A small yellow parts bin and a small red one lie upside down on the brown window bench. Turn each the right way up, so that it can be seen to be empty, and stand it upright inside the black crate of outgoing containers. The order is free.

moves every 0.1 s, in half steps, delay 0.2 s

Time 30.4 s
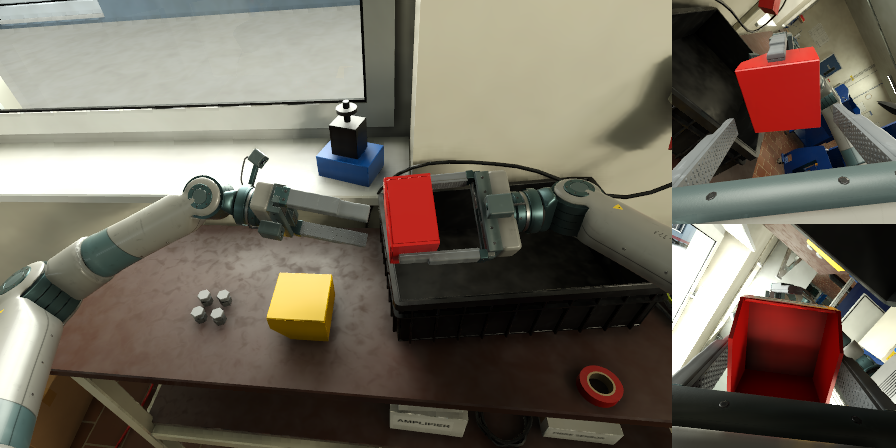C543 R515609368400506502501546411109e617603289 L501611366596516478504412453128e361625353

R562516512489512450500e497428489 L469534502497484548500
R572518516489512450500 L463540502496484550500
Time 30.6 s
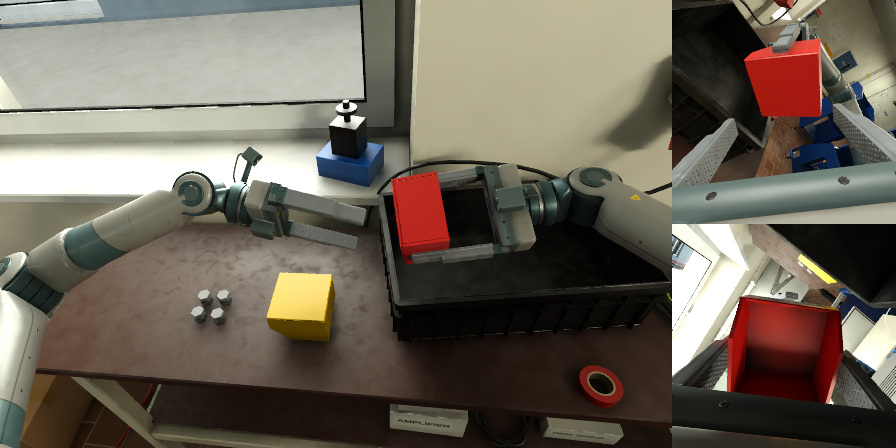C543 R519611369402518505504543410109e618599287 L499612366595526481515413454128e358618352

R585518519489512450500 L459546504496482550500
R596520521489512450500 L455550503496482550500
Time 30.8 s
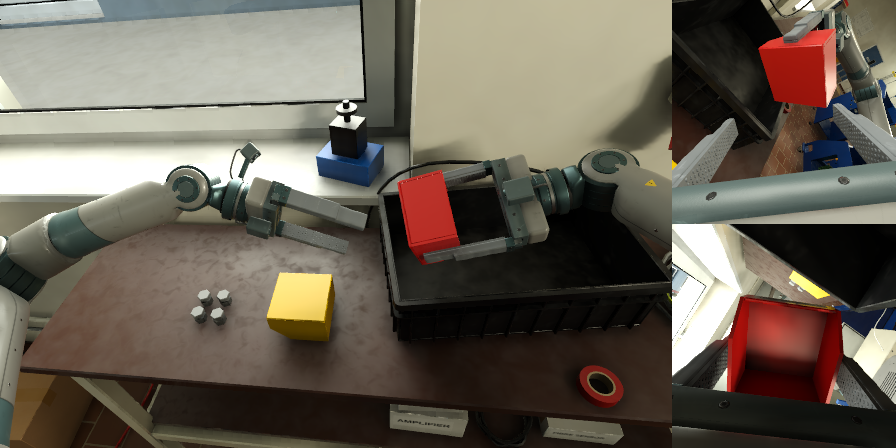C543 R525612370405531507506539408109e618593285 L497615366591539485529415455128e356608352

R603520522489512450500 L453552501497484551500
R607520521487512448500e482446508 L452552500497484551500
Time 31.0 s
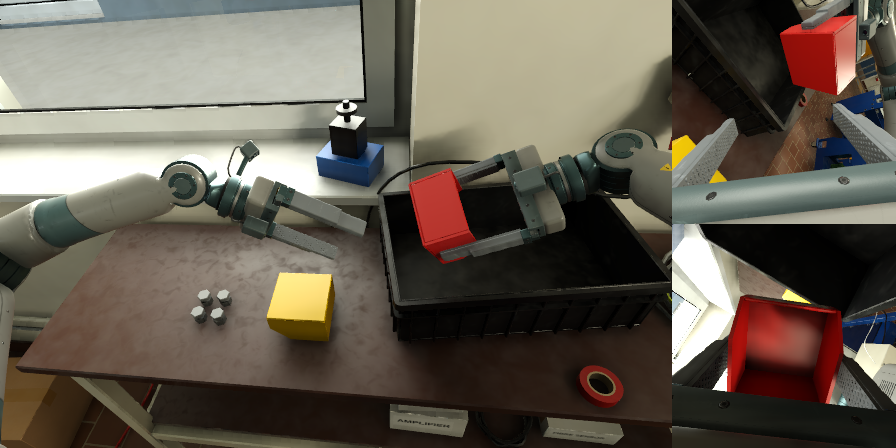C543 R532614371411544509509535407109e618588284 L493619367585551489542420458128e355600351

R610518520487512448500e478444513 L449552500497484551500
R610518520489514450500e477448517 L448552502497484551500
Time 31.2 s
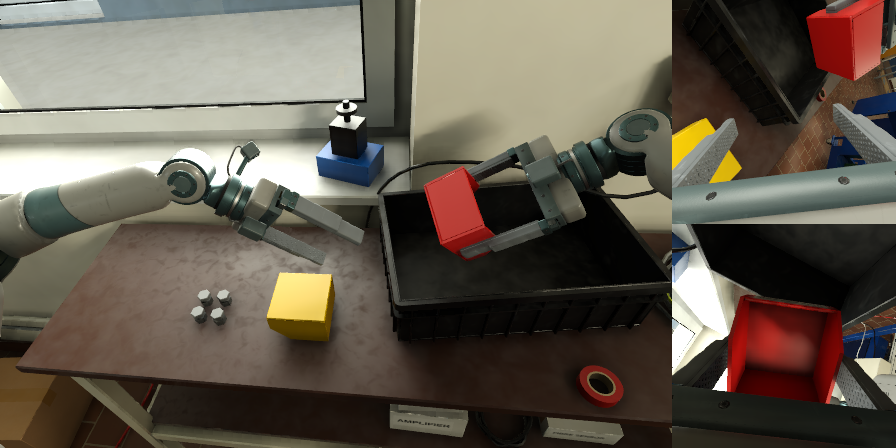C543 R540616373418557510510531405109e617585284 L490624367578562492555426461128e355593351

R610516520489512450500e473450521 L446552500497484551500
R610516518490512448500 L448550499496482550500
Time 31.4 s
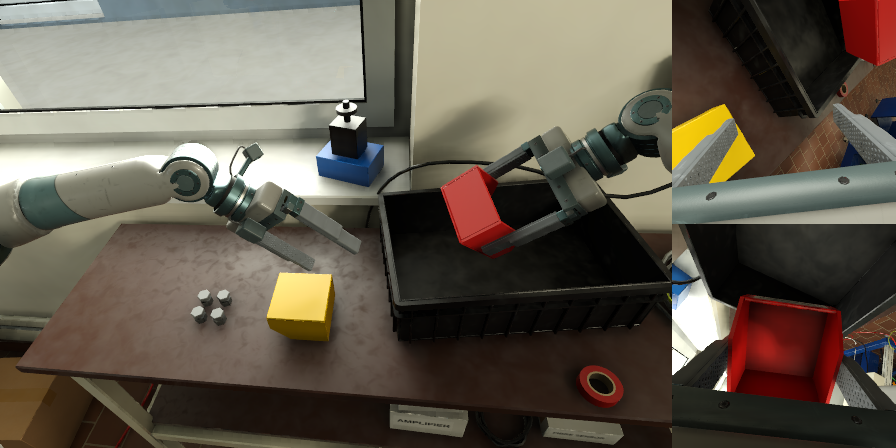C543 R550618375427568510511525404109e615580284 L486628367569573495567435464128e357586350

R604516518488512447500 L449546500497482548500
R597514514488512447500 L450542499497484548500e558440504
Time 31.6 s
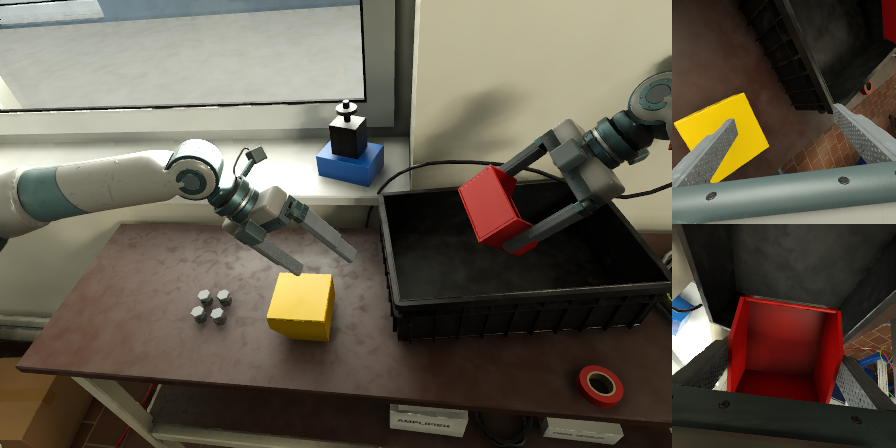C543 R559619377438578510510521403109e614576285 L482633368558582497577445468128e359581350

R584510513489512450500 L455536500497484551500e568440504
R574508510489512450500 L459530498497484551500
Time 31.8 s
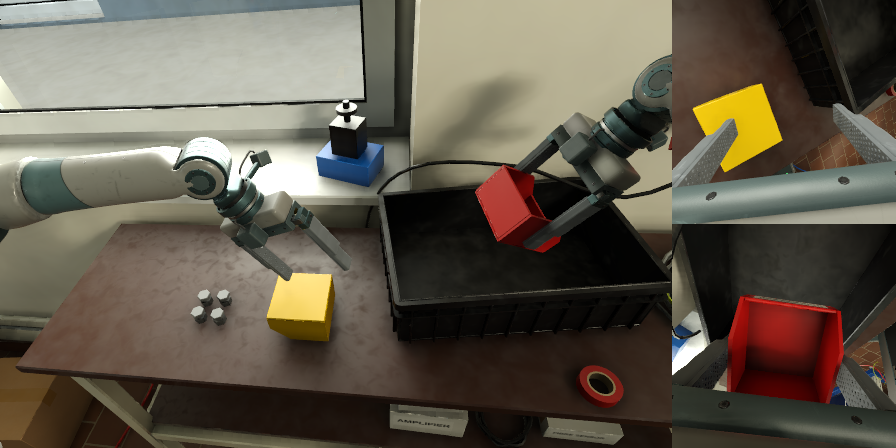C543 R568621378450586509510516402109e612573287 L478637368546589499585455473128e362576350

R561514506489512450500 L464528498497484551500
R550524504487510448500e464478540 L470534498497484548500
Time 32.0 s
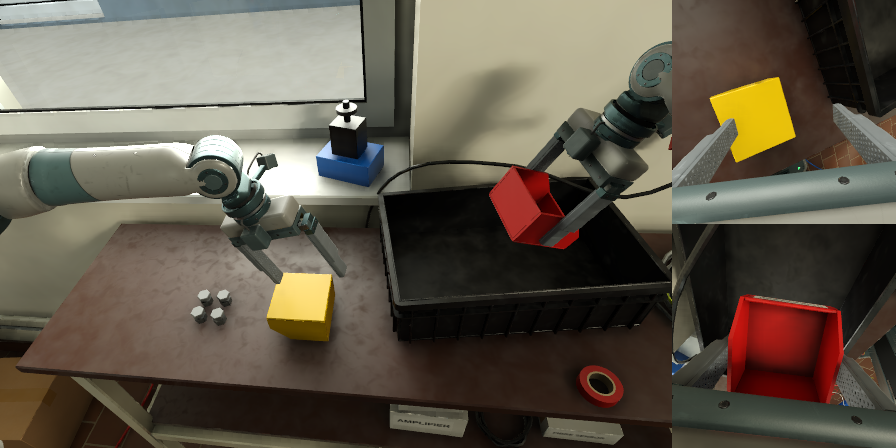C543 R575622379463593507508511401109e609569289 L474640368533594500592468477128e367571350

R536528502489510452500 L476536497497486543500
R524528500491508459500 L481534497498488533500
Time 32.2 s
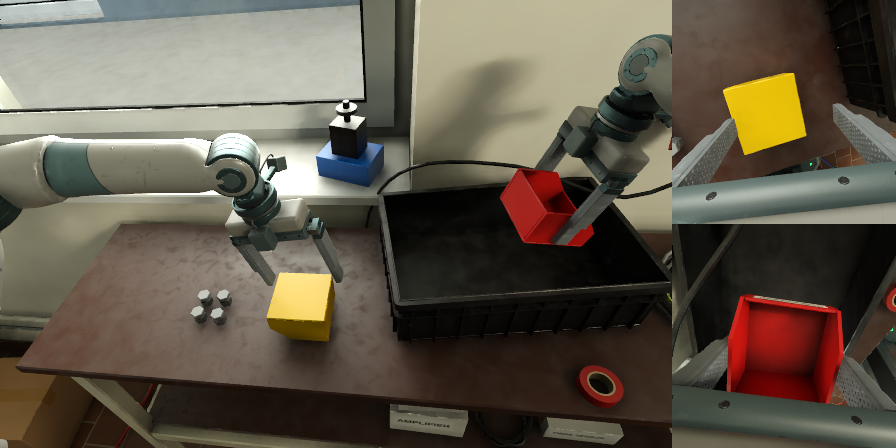C543 R580623380476597505506506400109e607566291 L472642368519598501596481481128e374567351

R513520498494506471500 L487524497499492523500
R504510496498504482500
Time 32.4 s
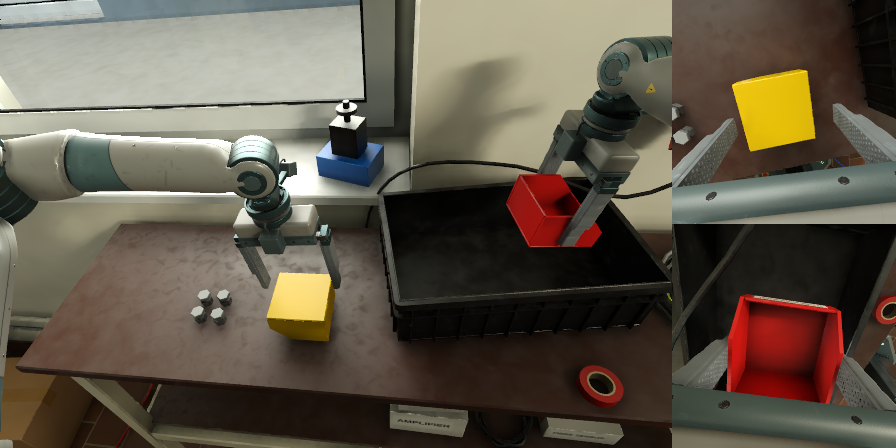C543 R583626380489599502503502400109e604564294 L470646368507600500599493486128e381564351

hold
L497500497501500501500
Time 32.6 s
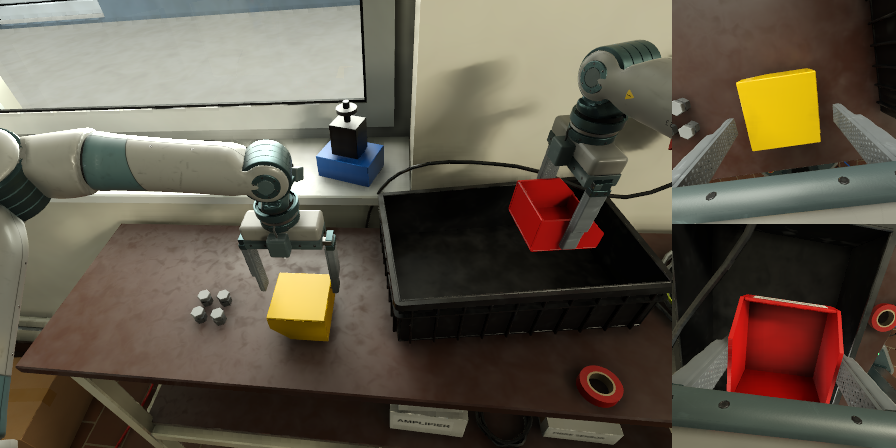C543 R585628380498600500502500400109e602563296 L469648368501600500599499488128e385563352

hold
hold
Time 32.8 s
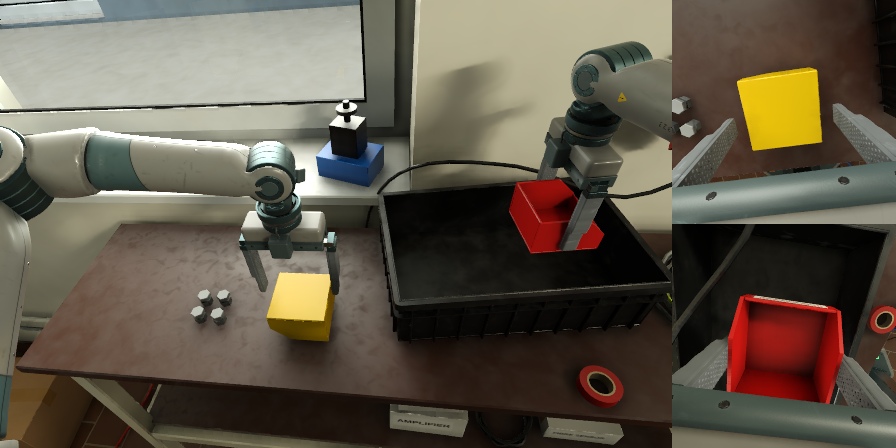C543 R585628380500600500501500400109e602563296 L469648368500600500599500488128e387563352

R499498499 L497502500
R500502500 L497510500
R500526500 L496538499
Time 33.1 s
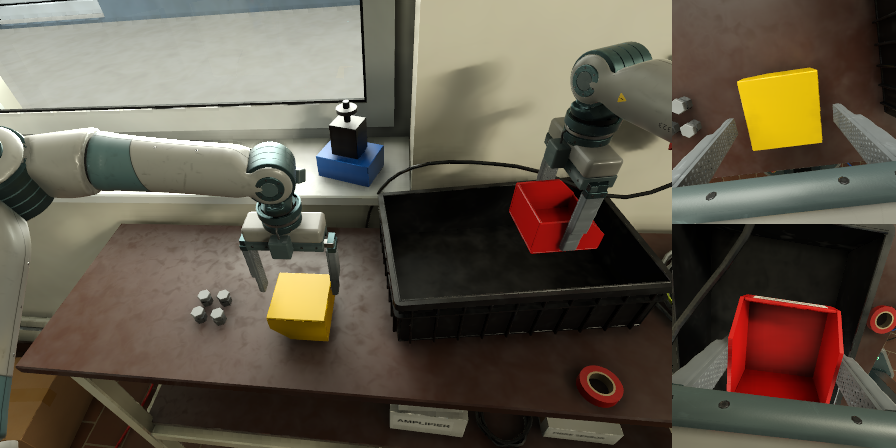C543 R585628380500600500501500400109e602563296 L469648368500600500599500488128e387563352

R500554500 L497566497499502499500
R500588500e516556515 L499582499e508546521
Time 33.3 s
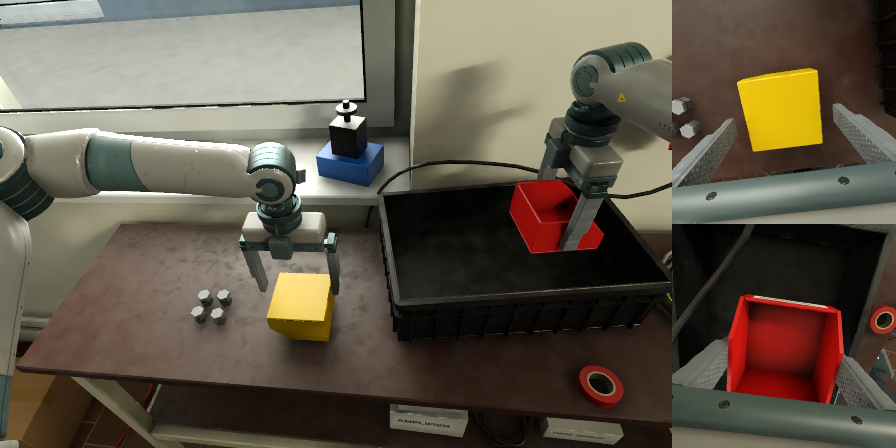C543 R585629380500600500501500400109e602563296 L469649368500600500599500488128e387563352

R501612499e521568516 L499582499
R500624497 L499564499
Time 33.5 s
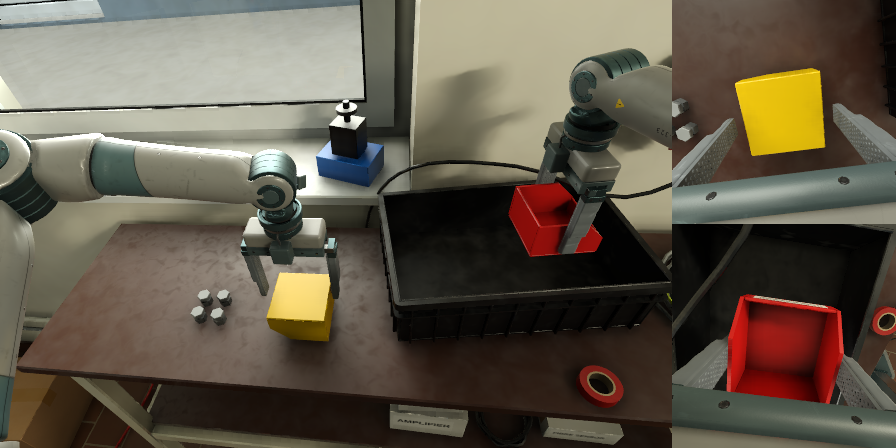C543 R585632380500600500501500400109e602564296 L469653368500600500599500488128e387566353

R498624496 L497544497
R496612496 L497524497
